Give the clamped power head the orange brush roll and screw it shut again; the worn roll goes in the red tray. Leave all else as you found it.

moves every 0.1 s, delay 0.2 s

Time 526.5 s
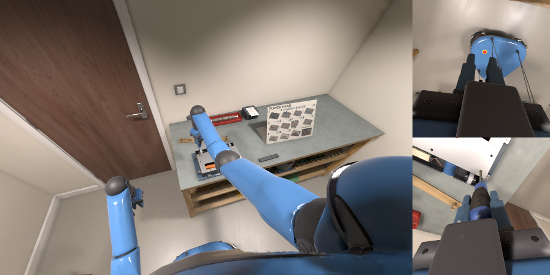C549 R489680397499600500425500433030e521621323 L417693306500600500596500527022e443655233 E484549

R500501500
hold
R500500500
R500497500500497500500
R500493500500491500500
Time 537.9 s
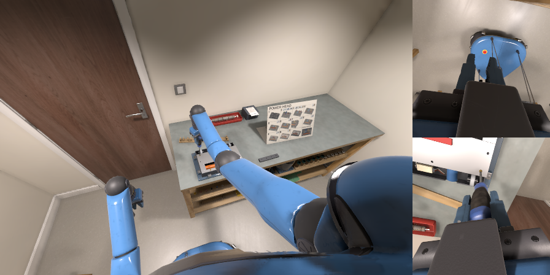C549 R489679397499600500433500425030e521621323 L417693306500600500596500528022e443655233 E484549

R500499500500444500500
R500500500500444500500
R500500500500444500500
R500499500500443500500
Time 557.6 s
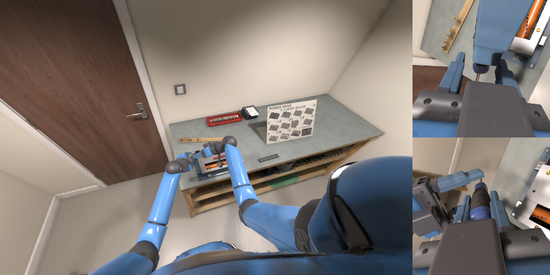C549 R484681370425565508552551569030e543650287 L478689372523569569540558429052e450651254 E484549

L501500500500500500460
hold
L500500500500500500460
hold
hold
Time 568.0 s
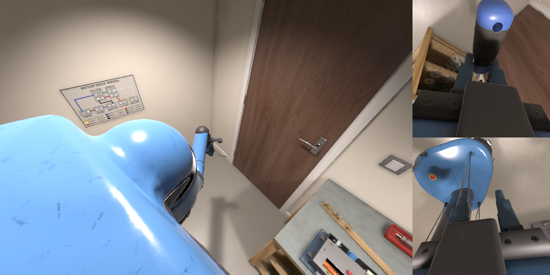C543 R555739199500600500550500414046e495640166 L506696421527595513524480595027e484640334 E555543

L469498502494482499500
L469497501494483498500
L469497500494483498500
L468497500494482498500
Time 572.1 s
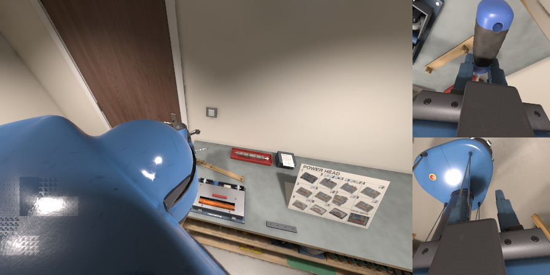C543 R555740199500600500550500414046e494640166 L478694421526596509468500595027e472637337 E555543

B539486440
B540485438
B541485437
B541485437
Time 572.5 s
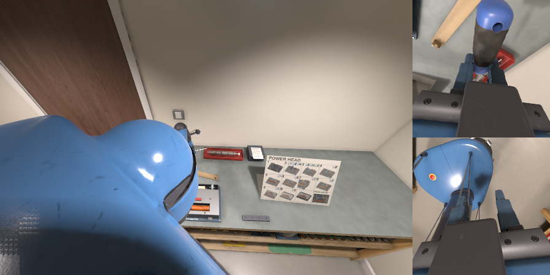C543 R555740199500600500550500414046e495640166 L478695421526596509468500595027e473637337 E555543

B539486440
B537486443
B534488448
B530489453
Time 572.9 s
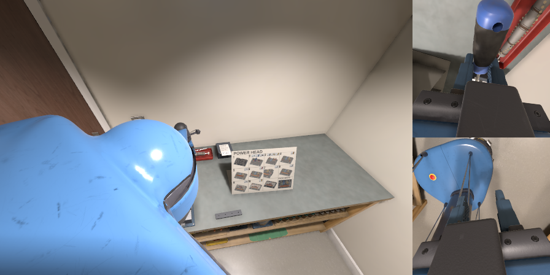C543 R554740199500600500550500414046e494640165 L477695421526596509468500595027e472637336 E555543

B526491460
B521493467
B516495476
B510497485
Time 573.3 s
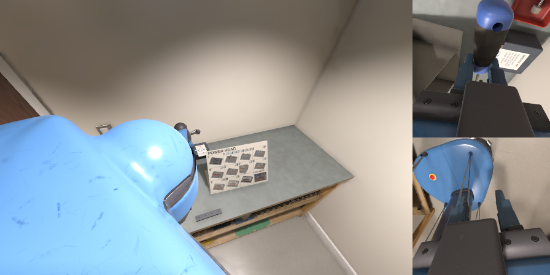C543 R554740199500600500550500414046e494640166 L477694421526596509468500595027e471637337 E555543

B505499493
hold
hold
hold
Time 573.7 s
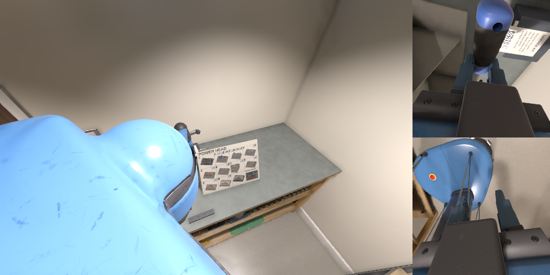C543 R555740199500600500550500414046e494640166 L477694421526596509468500595027e472637337 E555543

hold
hold
L501500500
R500504500e500504500 L500504500e500504500
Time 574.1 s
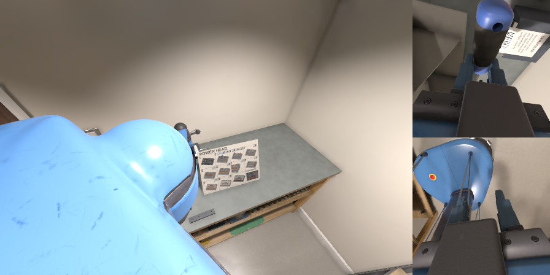C543 R555740199500600500550500414046e495640166 L478694421526596509468500595027e472637337 E555543

R499511500e500511500 L499510500e500511500
R499518500e500518500 L499517500e500518500
R500523500e501522501 L500523500e500521500
R501526500e502523501 L501526500e500521500
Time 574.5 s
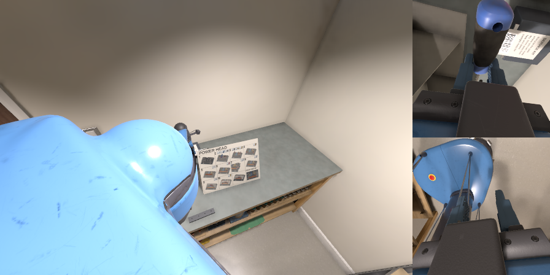C543 R555740200500600500550500414046e495640166 L478695422526596509468500595027e472637337 E555543

R501524500e501521501 L501523500e500521500
R500520500e500520500 L500520500e500520500
R499518499e499519500 L499518499e500520500
R499519499e499519500 L499518499e500520500
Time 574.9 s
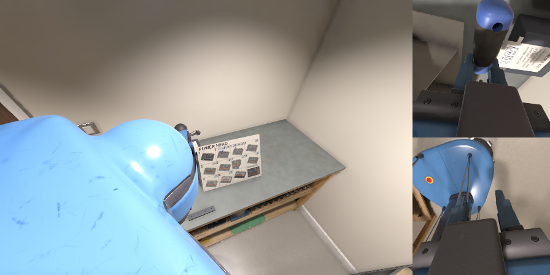C543 R555742199500600500550500414046e495641166 L478696421526596509468500595027e472637337 E555543

R500517500e499519499 L500516500e500520500
R500510500e498516498 L500510500e500518500
R500503500
hold
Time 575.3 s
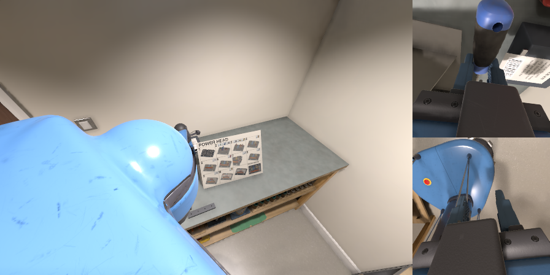C543 R555740199500600500550500414046e495640166 L478695421526596509468500595027e472637337 E555543

hold
hold
L500500500
L499507500
L497520499500499500500
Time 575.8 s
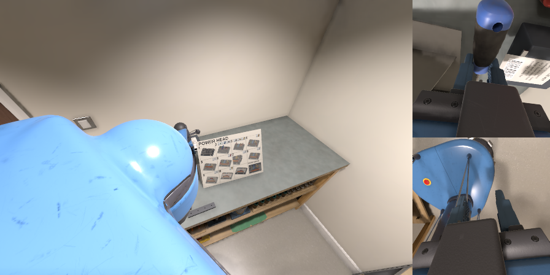C543 R555740200500600500550500414046e495640166 L478694421526596509468500595027e472637337 E555543

L496528498
L496529499500499500500
L497527500500499500500
L498523499
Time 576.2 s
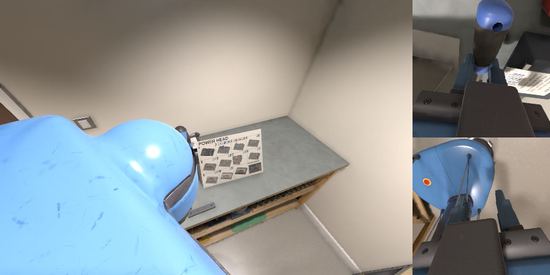C543 R555740200500600500550500414046e495640166 L476704421526596509467500595027e472637337 E555543

L500519499
L500514500
L500508500
hold
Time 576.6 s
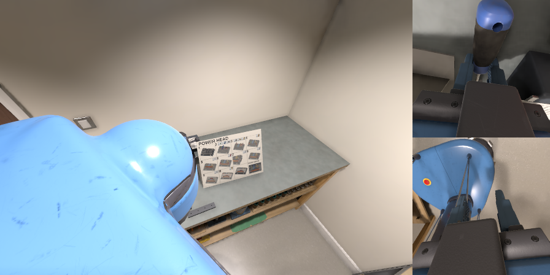C543 R555740199500600500550500414046e495640166 L476714421526596509467500594027e471635340 E555543

hold
hold
hold
L500501500500500500510
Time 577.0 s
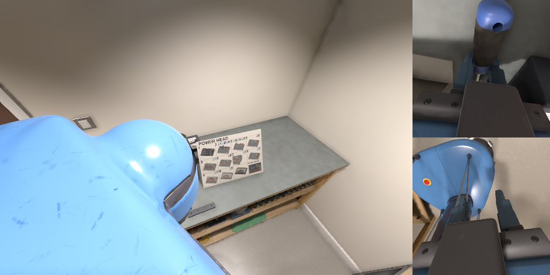C543 R555740200500600500550500414046e495640166 L476715421526596509467500594027e471635340 E555543

hold
hold
L500500500
L500498500
L498491499
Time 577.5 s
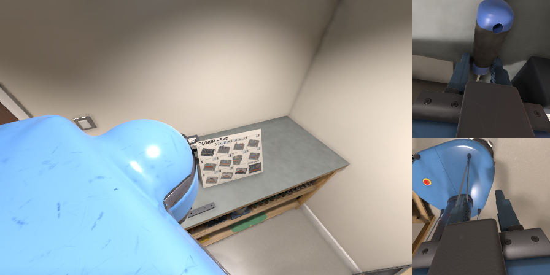C543 R555740200500600500550500414046e495640166 L476715421526596509467500594037e471635340 E555543

L496482499
L495473498
L497468498500500500508
L499464500
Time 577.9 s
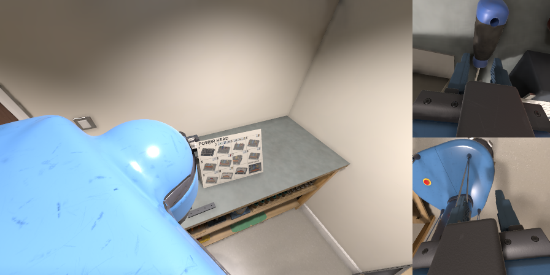C543 R555740199500600500550500414046e495640166 L474708420526596509467500594037e471637337 E555543

L499462501
L500458501
L500454502
L500453500
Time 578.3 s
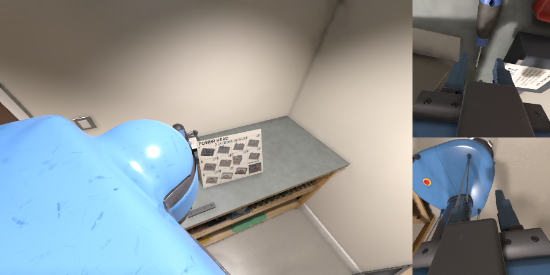C543 R555740199500600500550500414046e495640166 L474690420526596510466499594045e471638336 E555543

L500455498
L500471498
L501489499
hold
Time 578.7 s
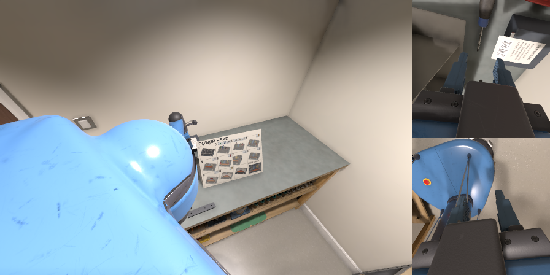C543 R555740200500600500550500414046e495640166 L474673420526596510466499594045e470636338 E555543

L500501501
hold
hold
B497500507
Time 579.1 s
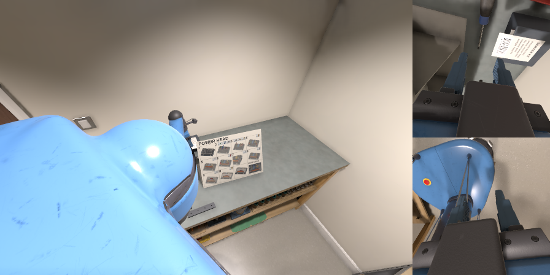C543 R555740199500600500550500414046e495640166 L474673420526596509467500594045e470636338 E555543

B490501521
B483502536
L496499498500500499500 B478503549
B474503559
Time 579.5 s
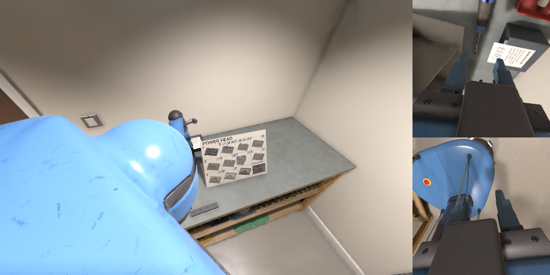C543 R554740199500600500550500414046e493640165 L473673420525596509467500594045e469636338 E555543

B470502566
B469502569
B470502568
B473502562
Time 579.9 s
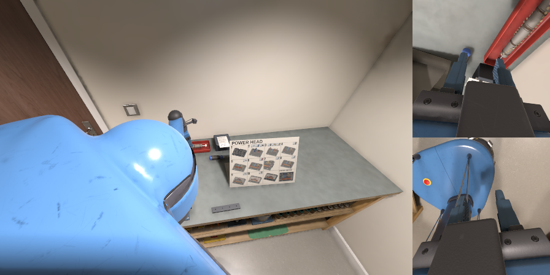C543 R555740199500600500550500414046e495640165 L474673420526596509467500594045e471636338 E555543

B477502553
L502500501 B482502541
B489501527
B495500511
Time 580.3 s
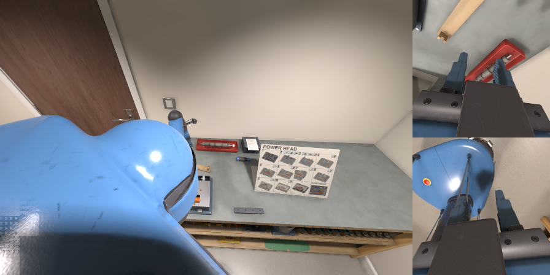C543 R555740200500600500550500414046e496640166 L474673420527596509467500594045e471636339 E555543

hold
hold
hold
hold
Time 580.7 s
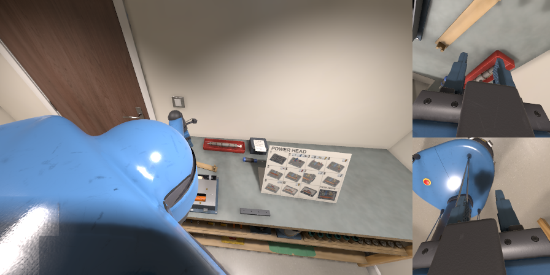C543 R554740200500600500550500414046e494640166 L474673420526596509467500594045e470636338 E555543

hold
hold
hold
hold
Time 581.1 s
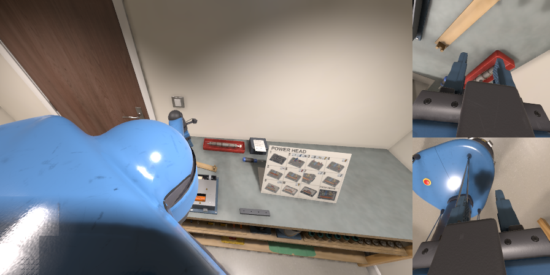C543 R555740200500600500550500414046e495640166 L474673420526596509467500594045e471636338 E555543

L523506498500503495500
L545512496500507489500
L553513494499508487500
L553511493499507486500
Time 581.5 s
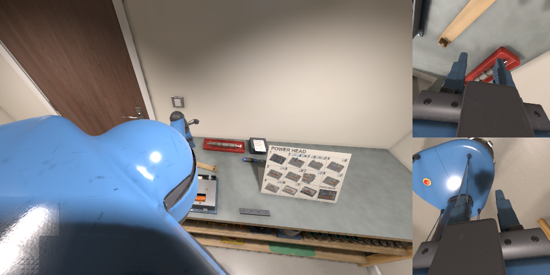C543 R555740200500600500550500414046e495640166 L484675419534594507472503596045e473637337 E555543

L553510490498507486500
L552509488498506486500
L552507486498505485500
L551506484497505485500
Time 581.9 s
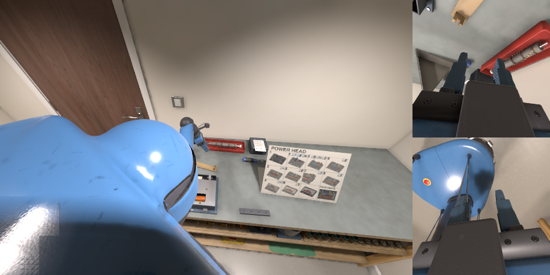C543 R555740199500600500550500414046e495640166 L507680415553585501483510598045e478639335 E555543

L551505482496505485500
L551504480495505485500
L550502478495504484500
L549501477494503484500
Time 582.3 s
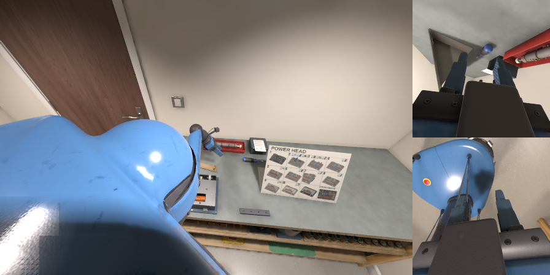C543 R555740200500600500550500414046e495640166 L530683407570571491494519598045e483641333 E555543

L547501476493502484500
L545499475492501484500
L543498473491501485500
L542498473491501485500
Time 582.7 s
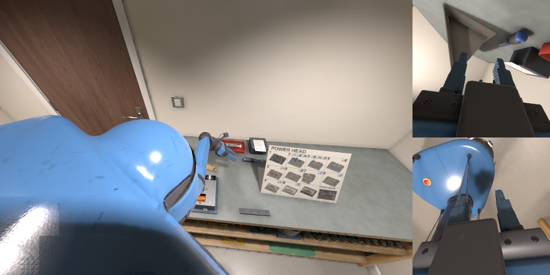C543 R555740200500600500550500414046e495640166 L551683397584551482503529596045e488643329 E555543

L539497473490500486500
L536496474489499486500
L533497475489498487500
L528498477489498488500
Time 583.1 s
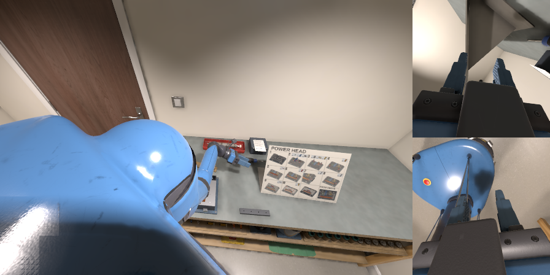C543 R555740200500600500550500414046e495640166 L568682385593528476511542590045e492645325 E555543

L517498486493498493500
hold
hold
hold
